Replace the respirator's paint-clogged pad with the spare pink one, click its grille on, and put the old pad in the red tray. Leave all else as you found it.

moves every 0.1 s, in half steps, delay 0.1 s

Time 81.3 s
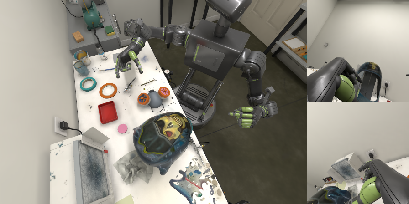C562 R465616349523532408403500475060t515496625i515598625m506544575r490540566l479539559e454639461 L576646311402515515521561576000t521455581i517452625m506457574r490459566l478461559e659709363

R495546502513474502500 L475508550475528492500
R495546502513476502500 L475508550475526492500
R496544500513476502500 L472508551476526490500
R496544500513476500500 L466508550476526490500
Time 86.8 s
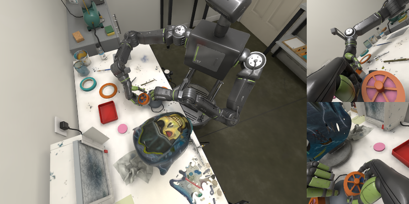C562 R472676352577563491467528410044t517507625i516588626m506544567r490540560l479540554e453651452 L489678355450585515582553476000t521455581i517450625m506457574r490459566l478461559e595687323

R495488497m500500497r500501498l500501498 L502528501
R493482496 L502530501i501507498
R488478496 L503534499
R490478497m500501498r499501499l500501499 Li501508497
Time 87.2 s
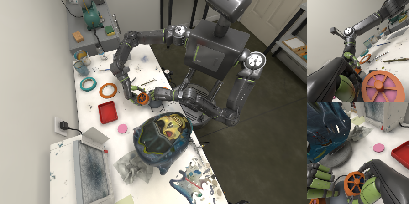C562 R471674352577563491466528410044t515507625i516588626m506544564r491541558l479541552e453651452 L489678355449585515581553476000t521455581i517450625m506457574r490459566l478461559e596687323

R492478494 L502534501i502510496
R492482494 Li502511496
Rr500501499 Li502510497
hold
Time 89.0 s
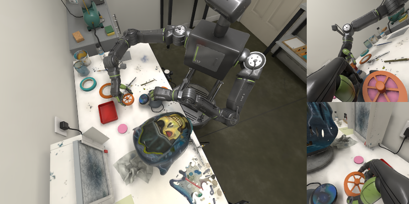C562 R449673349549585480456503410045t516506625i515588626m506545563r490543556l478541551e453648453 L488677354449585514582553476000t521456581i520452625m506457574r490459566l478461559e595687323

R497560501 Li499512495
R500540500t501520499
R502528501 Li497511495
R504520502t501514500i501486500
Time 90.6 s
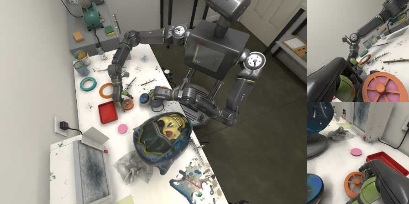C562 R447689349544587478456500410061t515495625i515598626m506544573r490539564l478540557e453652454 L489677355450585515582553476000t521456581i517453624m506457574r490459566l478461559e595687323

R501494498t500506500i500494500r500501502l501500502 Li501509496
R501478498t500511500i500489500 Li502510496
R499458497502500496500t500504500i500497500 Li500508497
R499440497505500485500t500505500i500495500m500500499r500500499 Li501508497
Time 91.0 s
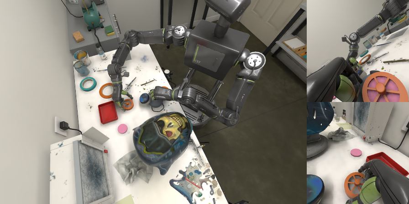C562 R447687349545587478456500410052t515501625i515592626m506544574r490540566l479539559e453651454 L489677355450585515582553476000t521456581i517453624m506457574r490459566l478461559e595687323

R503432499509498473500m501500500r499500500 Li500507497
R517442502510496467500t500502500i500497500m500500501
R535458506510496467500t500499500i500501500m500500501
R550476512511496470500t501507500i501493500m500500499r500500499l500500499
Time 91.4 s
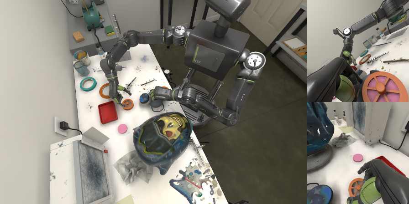C562 R449674350559579483459512410045t515505625i515587626m507544574r490540566l479540559e452649450 L489678355450585515582552476000t521456580i517454624m506457574r490459566l478461559e595687323

R558488514510496471500t500501500i500499500m500500499r501500500l500499500
R548498511507496477500t500505500i500495500m500500499r501500499 Li500506498
R532500507505498485500t500498499i500503499m500500501r500500501
R516500504 Li499505498
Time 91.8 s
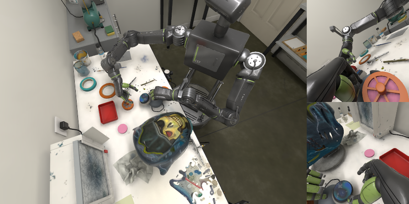C562 R460670353575566490465526410041t515508625i515585626m506544574r490540566l478539559e452649450 L489678355450585515582552476000t521456581i517454624m506457574r490459566l478461559e595687322

hold
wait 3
R501500498 Li499505498
hold
hold
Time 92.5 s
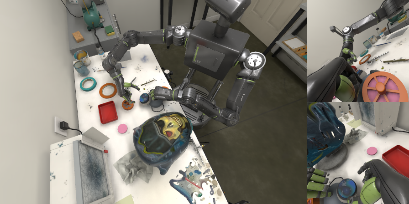C562 R462670353577563491466528410044t515506624i515587625m506544575r490540566l478539559e453650451 L489678355450585515582552476000t521456581i517453624m506457574r490459566l478461559e595687322

R517506497498500499500
R533510497496502500500
R539514497496502500500
R536514500e503498517 Li499504498
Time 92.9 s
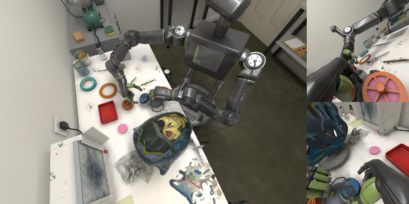C562 R468672353577563489466526410044t515506624i515587625m506544575r490540566l478539559e453650453 L489678355450585515582552476000t521456581i517453624m506457574r490459566l478461559e595687322

R525516499498500499500
R516518499
R513520502 Li499504498
R510516503
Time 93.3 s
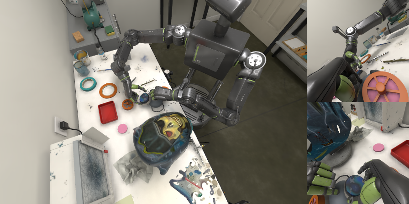C562 R472676353577563489466526410044t515506624i515587625m506544575r490540566l478539559e453650455 L489678355450585515582552476000t521456581i517453624m506457574r490459566l478461559e595687323

R504510500
hold
R501500498i500500501
Rt500506501i500493501
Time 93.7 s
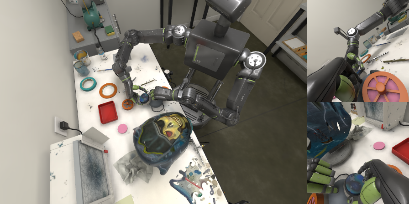C562 R473678354577563489466526410044t515506624i515587625m506544575r490540566l478539559e453651456 L489678355450585515582552476000t521456581i517453624m506457574r490459566l478461559e595687323

Rt500506500i500494500
Ri500501500
Rt500504500i500496500m500500499r500500499 Li499503498
Rt500513500i501486500m500500497r500500497l501501498 Li498502498
Rt501521498i502477498
Rt501523497i502476497m500500497r500500497l501501497 Li498501499
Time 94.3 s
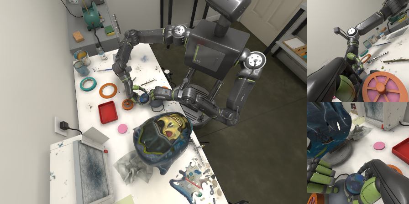C562 R473678354577563489466526410040t515510624i515586626m506544573r490540565l479539559e453651456 L489678355450585515582552476000t521456581i517453624m506457574r490459566l478461559e595687323

Rt502524497i502476497m500500497r500500497
Rm500500497r500500497l500500498 Li498500499
R501498498m500500497r500500497l500500498 Li497500499
R499496497m500500497r500500497l500500498 Li497499499
R498494499 Li497499500
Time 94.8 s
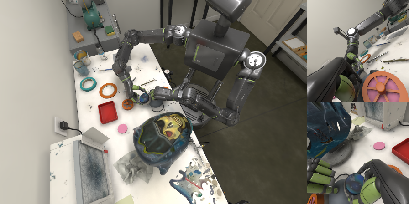C562 R473677354577563489466526410039t515510625i515584626m506544568r490540560l479540554e453651455 L489678355450585515582552476000t521456581i517453624m506457574r490459566l478461559e595687323

R498492499m500500497r500501497l500501498 Li497498500
Li496497500
Rm500500497l500501498 Li496496500
Rt502524495i501479496m500501498r500501499 Li496496500
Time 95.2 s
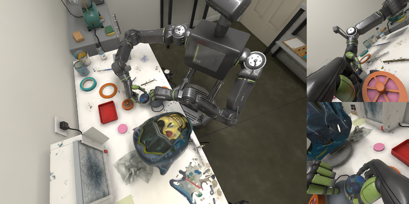C562 R472676353577563488466525410032t516514625i516580626m506544565r490541557l478541552e453651455 L489678355450585515582552476000t521456581i517452625m506457574r490459566l478461559e595687323

Rt501524495i501477495l500501499 Li496496500
Li495495500
R501502498r499501499
hold
R498500499503500499500 Li495495500
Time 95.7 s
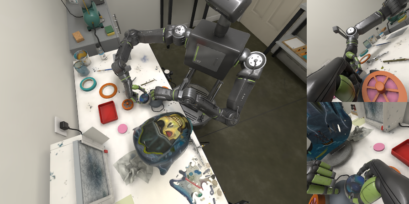C562 R472676353577563489466525410032t516515624i515580625m506545563r490542556l478542551e453651455 L489678355450585515582552476000t521456581i517451625m506457574r490459566l478461559e595687323

R498500499505500498500
R499498497
R498498499503498499500
R496496498 Li495495500
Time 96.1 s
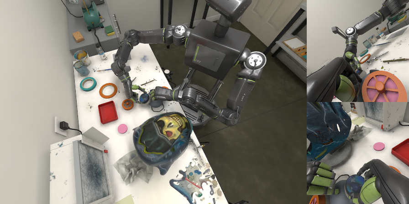C562 R472676353578562490466528410032t515515624i515580625m506545563r490542556l478542551e453651454 L489678355450585515582552476000t521456581i517450625m506457574r490459566l478461559e595687323

hold
R496494498
Li495495500
R496492498
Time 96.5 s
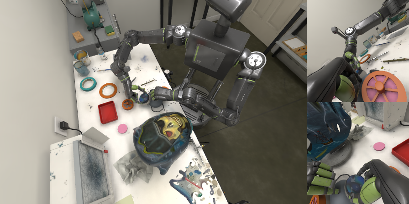C562 R472675353578562491467528410032t515515624i515580625m506545563r490542556l478542551e453651454 L489678355450585515582552476000t521456581i517450625m506457574r490459566l478461559e595687323

hold
hold
hold
R501500498 Li496496500
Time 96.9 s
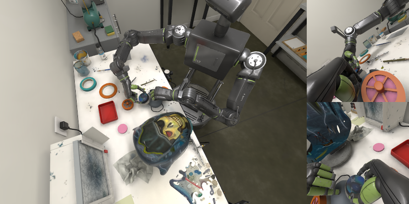C562 R471674353578562491467528410032t515515624i515580625m506545563r490542556l478542551e453651454 L489678355450585515582552476000t521456581i517449625m506457574r490459566l478461559e595687323

hold
R498498499t501521496i502480497r500501500 Li496497500
R488490501t501517497i502484498
R473482500499500502500t501514498i502486498
R461482494499500506500t501512499i502488499
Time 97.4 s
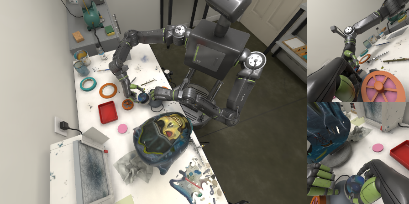C562 R469673353578562491467528410032t515515624i515580625m506545563r490543556l478542551e453650453 L489678355450585515582552476000t521456581i517449625m506457574r490459566l478461559e595687323

R449488485498498513500t501511499i501489499
R434496476497498519500t500510499i500490499
R421500469496496525500t500509499i500491499
R414500466495496529500i500492499 Li496498500
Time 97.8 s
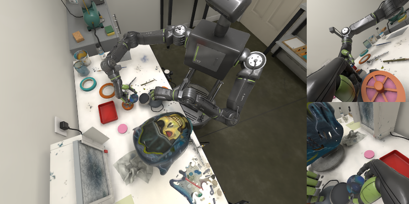C562 R456671350571570490465522409033t515514625i515580625m506545563r490543556l478542551e452650448 L489678355450585515582552476000t521456581i517449625m506457574r490459566l478461559e595687323

R413500465495496529500e500486446
R412500466496496529500t500508499e503480445
R410500466495496531500i501492500 Li497498499
R413504465495498531500
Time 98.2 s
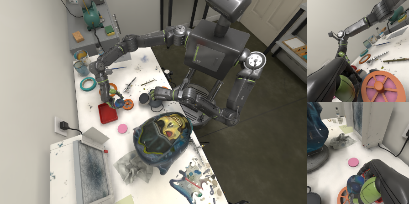C562 R435672342554583490465511407033t515514624i514580625m506545563r490543556l478542551e452647436 L489678355450585515582552476000t521456581i517449625m506457574r490459566l478461559e595687323

R416510467495498529500l501500501
R432532475495498524500t500507499m500500501r500500501 Li497499499
R454556481498498517500 Li497499499
R476558490499500511500
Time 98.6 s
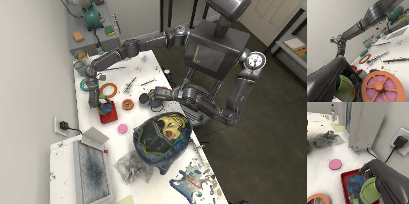C562 R418677336538592487465501406033t515514624i515580626m506545564r490543557l478542552e455645422 L489678355450585515582552476000t521456581i517450625m506457574r490459566l478461559e595687323

R493548496
R499534502
R502524501500500500500t500506500i501495500
R503512499t500502500i500498500
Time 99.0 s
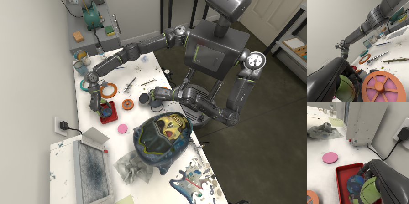C562 R416687335535593487465500406033t515514624i515580626m506545564r490543557l478542552e456649419 L489678355450585515582552476000t521456581i517450625m506457574r490459566l478461559e595687323

Rt500499500i500501500
R501500498t500497500i500503500
Rt500495500i500505500
Rt500491500i500509500m500499504r500500502l500499501
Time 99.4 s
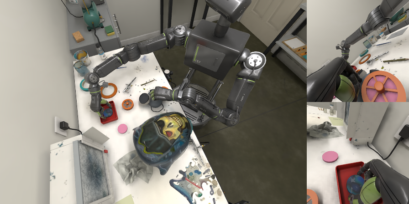C562 R416688335535593487466500406037t515512624i515582626m506545564r490543557l478542552e456650419 L489678355450585515582552476000t521456581i517450625m506457574r490459566l478461559e595687323

Rt500494500i500509499m500499507r500497504l501497503
Ri500507499m500499507r500499503l500499503
Ri500503499m500500506r500500502l500499502 Li497498500
Ri500498500r500500503l500500502
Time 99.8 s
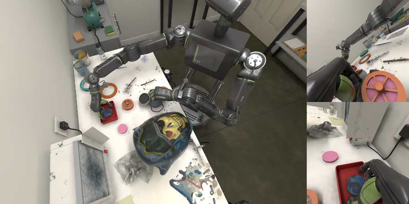C562 R416688335535593487466500406048t515505624i515592625m506543571r490541561l478540555e456650419 L489678355450585515582552476000t521456581i517450625m506457574r490459566l478461559e595687323

Rr500500503
Ri500497501r500500504l500500502
Rr500500505
Ri500499500r500500505l500500502
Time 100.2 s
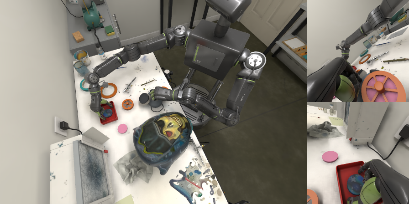C562 R416688335535593487465500406047t515505624i515589625m506544574r490541564l478540557e456650419 L489678355450585515582552476000t521456581i517450625m506457574r490459566l478461559e595687323

Rr500499505
Rr500499503
Rl501500501
R497490501r500500499
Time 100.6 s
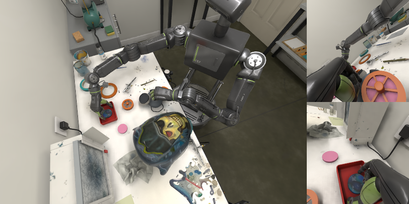C562 R416688335535593487465500406046t515505624i515589625m506544574r490540570l478540559e456650419 L489678355450585515582552476000t521456581i517450625m506457574r490459566l478461559e595687323

R492472503
R498458495499500497500t500503500i500496500r500500497
R513454475498504495500t500508500i500492500m500500498r500500497l500500498 Li497497500
R536466455496506494500t500503500i500497500m500500501l500499500
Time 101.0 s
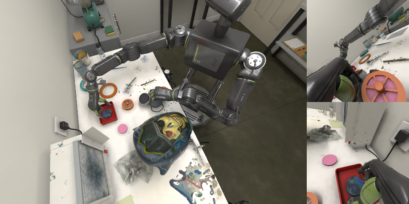C562 R415682334536592486465500406044t515506624i515586625m506544574r490540568l479540559e456648417 L489678355450585515582552476000t521456581i517450625m506457574r490459566l478461559e595687323

R558490438496508491500t500499500i500502500m500500501e503502495
R568508431496510489500
R568510431496510489500l500500501
R558508442496508491500
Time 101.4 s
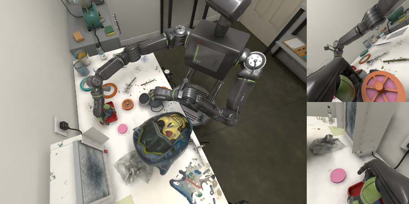C562 R428680321542589482459500409042t515507624i515586625m506544574r490540566l479539559e457647414 L489678355450585515582552476000t521456581i517450625m506457574r490459566l478461559e595687323

R540506460496504494500
R523502476497502496500
R512500490
hold
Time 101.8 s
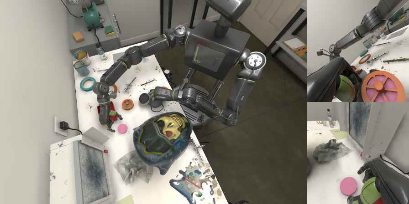C562 R436681313545587478456500410043t515507624i515586625m506544574r490540566l479539560e459650411 L489678355450585515582552476000t521456581i517449625m506457574r490459566l478461559e595687323

hold
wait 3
R499498502
hold
hold
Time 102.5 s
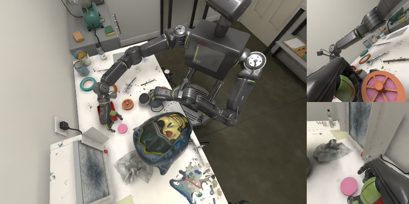C562 R436681313545587478456500410043t515507624i515586625m506544574r490540566l479539560e459650411 L489678355450585515582552476000t521456581i517449625m506457574r490459566l478461559e595687323

hold
R509514496
R518528491 Li498498500
R519532489
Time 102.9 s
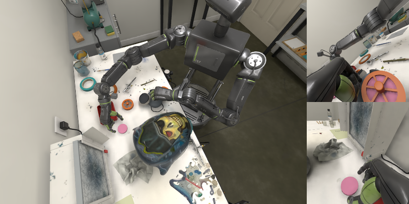C562 R437684312545587478456500410043t515507624i515586625m506544574r490540566l479539560e459650411 L489678355450585515582552476000t521456581i517449625m506457574r490459566l478461559e595687323

R516526490498502499500t500505500i500495500
R513522493
R511518496500500500500i500495500
R508510497t500504500i500495500
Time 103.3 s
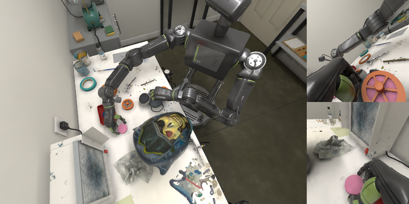C562 R440689310545586477456500410037t515511624i515582625m506544574r490540566l479539560e460654411 L489678355450585515582552476000t521456581i517449625m506457574r490459566l478461559e595687323

Ri500495500 Li498498500
Rt500504500i500495500
Rt500501500i500498500
Rt499505500i500495500m500500499r500501499l500500499
Rt500510499i501490499m500500497r500500497l501500497
R503506499t500511499i501489499
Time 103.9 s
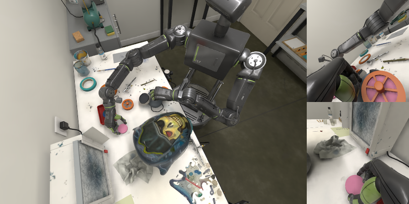C562 R441689310545586477456499410035t516512624i515579625m506544574r490540566l478539559e460654411 L489678355450585515582552476000t521456581i517449625m506457574r490459566l478461559e595687323

R503496499m500500497r500500497l501501497
R500482500501500498500i500491499m500500497r500500497l501501497
R498456499504500493500t500509499m500500497r500500497
R503438504504498488500t500508499i501492499m500500497r500500497l500500498
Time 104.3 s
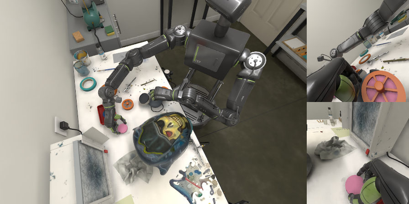C562 R441687310546586478456501410033t515513624i515579625m506544569r490540562l479540555e460654411 L489678355450585515582552476000t521456581i517450625m506457574r490459566l478461559e595687323

R518434527505498482500m500500497r500500497l500500498e487468516 Li498498500
R531444554507498477500m500500497r500501498l500501498
R543464575508496475500t500507500i500493500
R551486584505496476500m500501498
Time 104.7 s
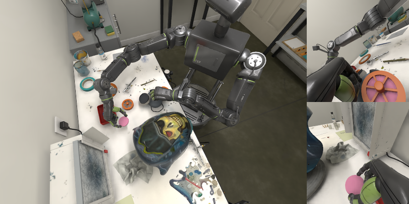C562 R446674318558579482458511410033t515513624i515578625m506544566r490540558l479540553e457648415 L489678355450585515582552476000t521456581i517449625m506457574r490459566l478461559e595687323

R554498588506498479500r499502499
R556500589506498479500i501493499e485508596
R554500583506496479500m500500501
R549500576505496480500
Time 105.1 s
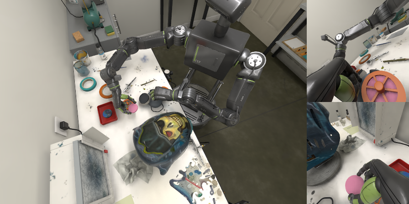C562 R458673337571569486462521410034t515512625i515578626m506545564r490542558l479541552e453651435 L489678355450585515582552476000t521456581i517450625m506457574r490459566l478461559e595687323

R539502560504498484500
R527502540504498488500
R513500518
hold
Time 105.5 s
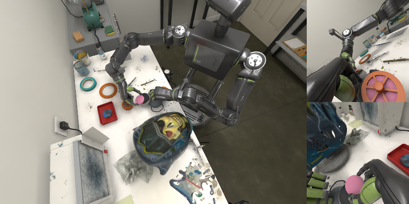C562 R466673349577562489466527410034t515512625i515578625m506545565r490542558l479541552e453652448 L489678355450585515582552476000t521456581i517450625m506457574r490459566l478461559e595687323

hold
R501500498
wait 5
R506498505497502501500
R512498513
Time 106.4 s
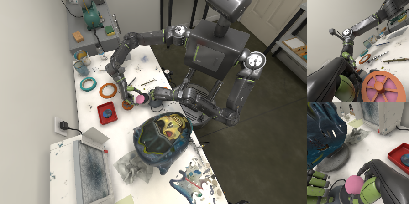C562 R466673349578562490466527410034t515512625i515578625m506545565r490542558l479541552e453652449 L489678355450585515582552476000t521456581i517450625m506457574r490459566l478461559e595687323

R512500515496502500500
R512504515496502500500
R511510510497500501500
R509512505499500502500
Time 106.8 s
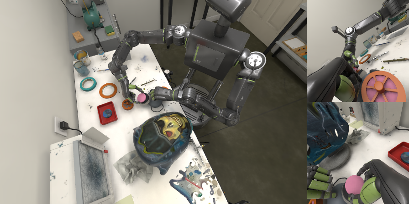C562 R469674353577562487465524410034t515512625i515578625m506545565r490542558l479541552e453652454 L489678355450585515582552476000t521456581i517450625m506457574r490459566l478461559e595687323

R506510501
R504508500
R504504500503500499500
R504502502504498497500t501506500i500495500
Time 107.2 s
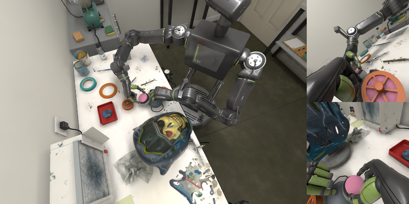C562 R470676353577563486464524410034t515512625i515578625m506545565r490542558l479541552e453652456 L489678355450585515582552476000t521456581i517450625m506457574r490459566l478461559e595687323

R502504501t500502500i500498500
R501504498503500499500t499498500i500501500
Rt499496500i500502500
Rt499494500i500504500
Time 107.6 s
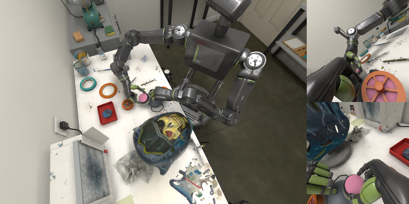C562 R470676354578562488465526410035t516512625i515580626m506545565r490542558l479541552e453652455 L489678355450585515582552476000t521456581i517450625m506457574r490459566l478461559e595687323

Rt499493500i500508500m500499504r500498503l500500503
Ri500508500m500500506r500497504l500499503
Rt500499500i500505500m500500506r500499506
R498498499t500494500i500507500m500500505l501498503
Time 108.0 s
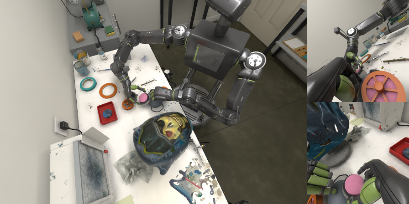C562 R470677354578562488465526410046t515505625i515588626m506544569r490540560l478540554e453652455 L489678355450585515582552476000t521456581i517450625m506457574r490459566l478461559e595687323

R484488501t500491500i500509500r500501503
R466476501500500504500r500500502l501499503
R445476499497500514500r500500502l500500502
R426482496495502524500
